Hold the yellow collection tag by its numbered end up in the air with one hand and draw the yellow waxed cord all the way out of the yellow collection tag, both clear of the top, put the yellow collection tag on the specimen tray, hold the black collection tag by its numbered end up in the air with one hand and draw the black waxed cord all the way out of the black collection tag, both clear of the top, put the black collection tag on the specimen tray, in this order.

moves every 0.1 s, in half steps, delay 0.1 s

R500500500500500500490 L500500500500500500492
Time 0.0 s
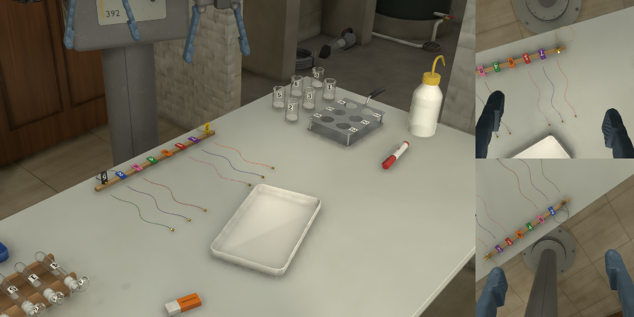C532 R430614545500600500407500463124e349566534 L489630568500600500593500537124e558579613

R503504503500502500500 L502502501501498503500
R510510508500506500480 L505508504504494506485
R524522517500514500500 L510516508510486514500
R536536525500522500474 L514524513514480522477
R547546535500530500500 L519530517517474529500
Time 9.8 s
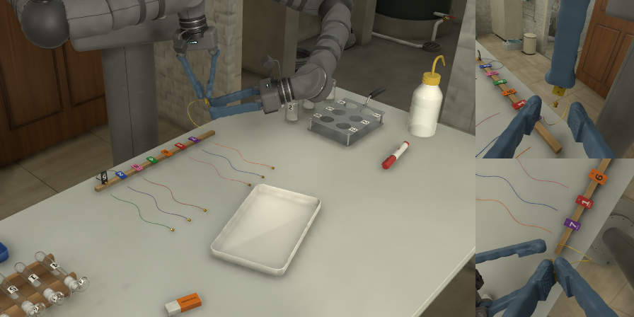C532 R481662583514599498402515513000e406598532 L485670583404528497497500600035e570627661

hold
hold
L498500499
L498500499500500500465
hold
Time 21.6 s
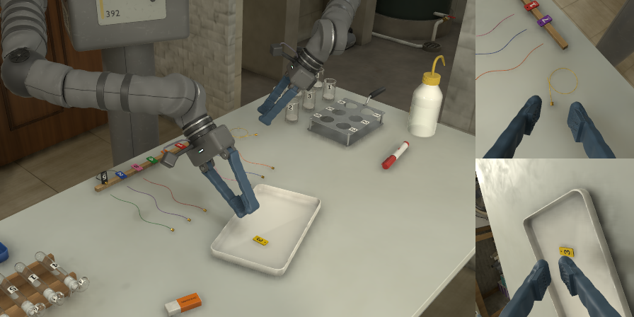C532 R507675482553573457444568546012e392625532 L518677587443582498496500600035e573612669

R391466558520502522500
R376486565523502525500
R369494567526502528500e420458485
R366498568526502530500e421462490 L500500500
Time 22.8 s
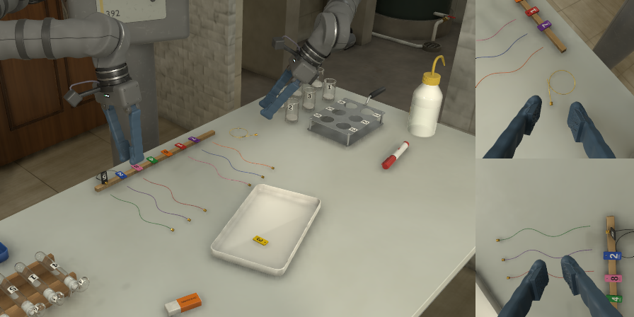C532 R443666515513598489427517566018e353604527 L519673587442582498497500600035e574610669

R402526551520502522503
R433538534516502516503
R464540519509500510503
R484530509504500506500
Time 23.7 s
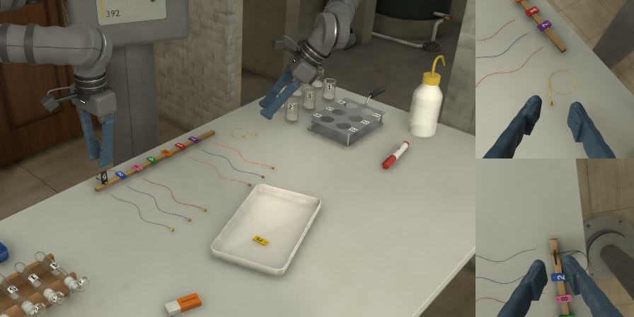C532 R427673524500600500427500568021e343603529 L519673587443582498497500600035e574610669

hold
R500508500
R500518500
R500536500
R500546500
R500548500
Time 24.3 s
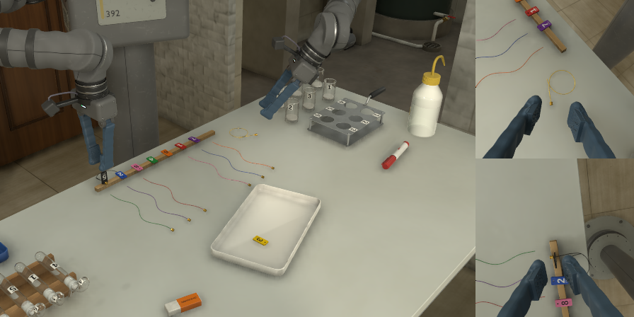C532 R427676524500600500427500568021e343605530 L519673587443582498497500600035e574610669

R500544500
R500532500
R500520500500502500500
R500510500
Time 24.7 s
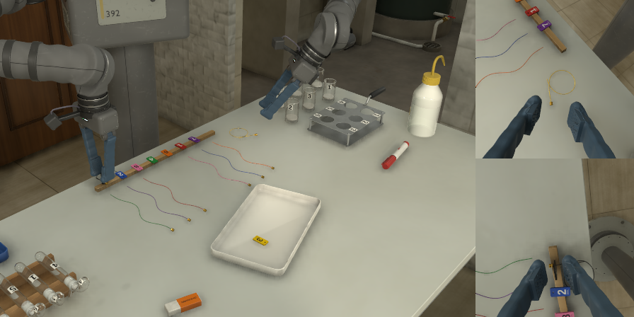C532 R427683524500600500427500568021e344609530 L519673587443582498497500600035e574610669

hold
hold
hold
R500500500500500500479
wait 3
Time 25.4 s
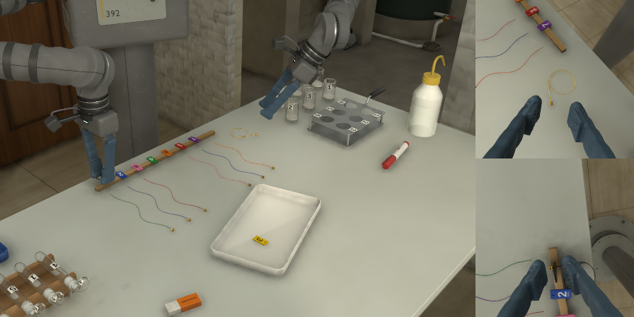C532 R427684524500600500427500569021e344609530 L519673587443582498497500600035e574610669

hold
hold
hold
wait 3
L494498494
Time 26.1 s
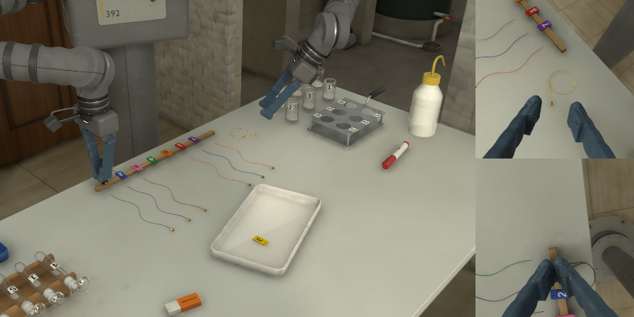C532 R427684524500600500427500569000e344609530 L519673587443582498497500600035e574610669

L482498485501500504500
L460496467499500510500
L438496447499500516500
L419494430498500523500
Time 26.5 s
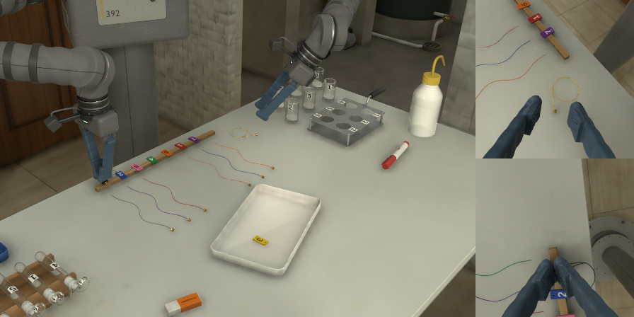C532 R427684524500600500427500569000e344609530 L515672583440580498497500600035e574612667

L405492419500500525500
R500498500500498500500 L398492414499500527500e484546406
R500496500500496500500 L395490411499498527500
R500492500500492500500 L395490411497498528500
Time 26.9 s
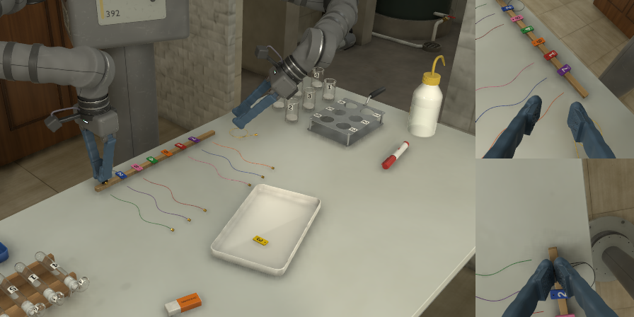C532 R427684524500600500427500568000e344609530 L499671570429570499497499600035e572619652

R500486500501486498500 L395490411497498528500
R500478500499480497500e491494501 L397490412498500529500
R500472500498474495500 L397492412498500529500
R498466499496468494500 L397492412498498529500
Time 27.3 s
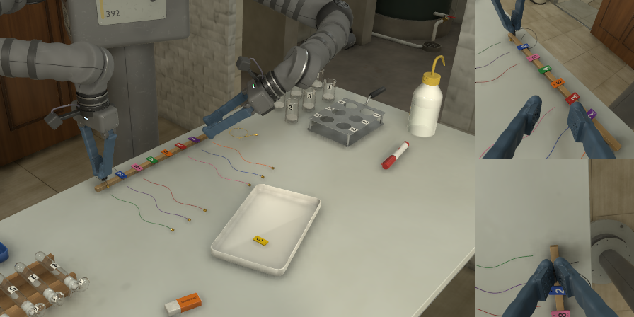C532 R427682524501600500422501563000e343608530 L483670557420559498497499600035e566628636

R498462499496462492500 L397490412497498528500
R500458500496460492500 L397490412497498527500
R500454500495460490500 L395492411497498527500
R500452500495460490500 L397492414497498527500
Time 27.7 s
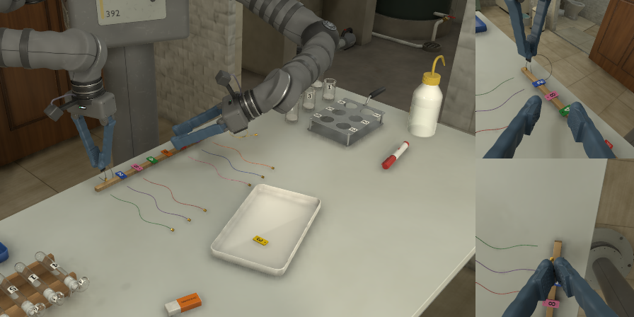C532 R427675524506600498410506543000e340605531 L464668540410544498498499600035e555637621

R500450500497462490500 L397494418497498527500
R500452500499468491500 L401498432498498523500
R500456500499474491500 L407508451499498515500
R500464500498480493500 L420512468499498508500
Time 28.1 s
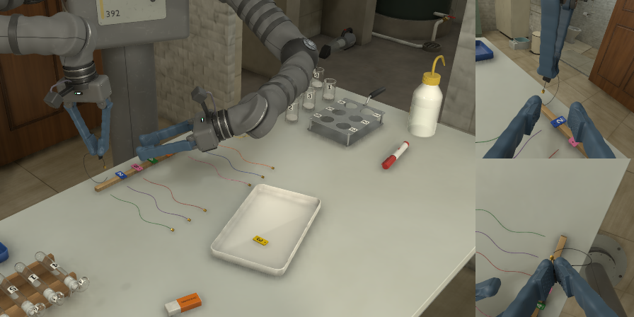C532 R427667524512599498403512523000e336601532 L446667527405530498498499600035e541644607

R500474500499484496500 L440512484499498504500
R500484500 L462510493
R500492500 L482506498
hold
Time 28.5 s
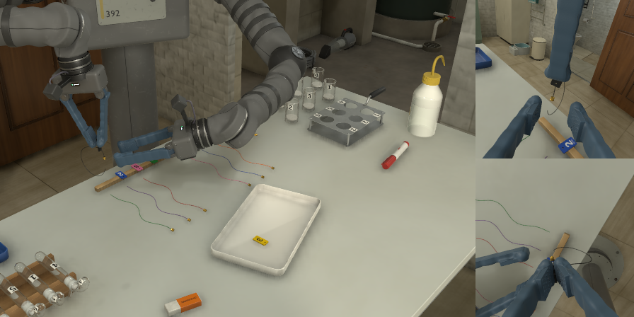C532 R427662524515599498402515515000e334599533 L437669524404528498498500600035e533648602

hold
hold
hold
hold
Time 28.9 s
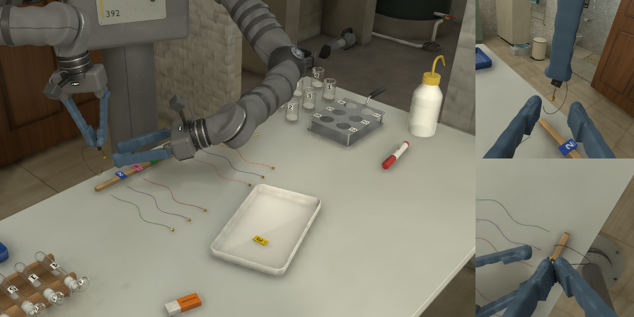C532 R426662524515599498402515514000e334598533 L436669524404528497497500600035e533648602

hold
hold
hold
hold
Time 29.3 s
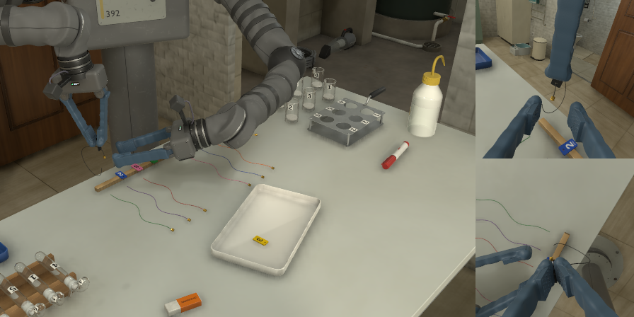C532 R426662524515599498402515514000e334598533 L436669524404528497497500600035e533648602

hold
hold
hold
hold
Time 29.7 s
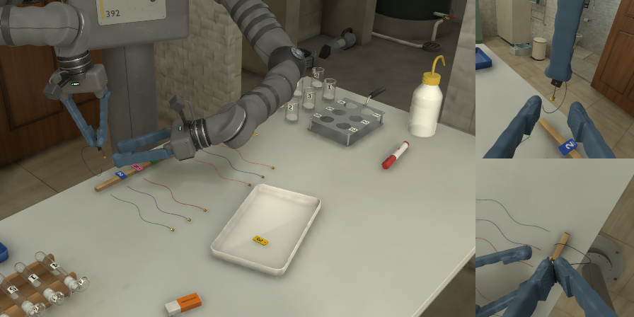C532 R426662524515599498402515514000e334598533 L436669524404528497497500600035e533648602

hold
hold
L498500499
L488500498
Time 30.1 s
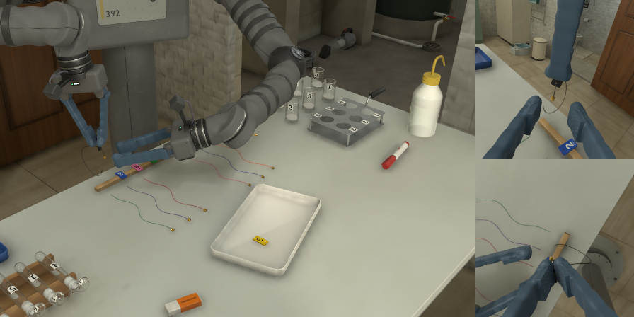C532 R426662524515599498402515514000e334598533 L436669524404528497497500600035e533648602

L478502497
L466504495
L460506495
L464506494
